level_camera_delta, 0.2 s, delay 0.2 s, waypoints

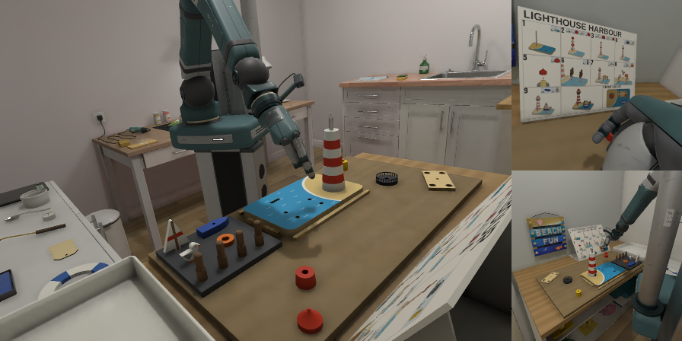R 80 219 592, 42 91 -2, -5 0 -100, 27, tips 15 18 124, 15 76 125, 6 43 74. Base. Camera 1239, -4 34 94, 99 12 0

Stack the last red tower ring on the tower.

R453574384500506500499t500500500i500500500m500500500 B500500500
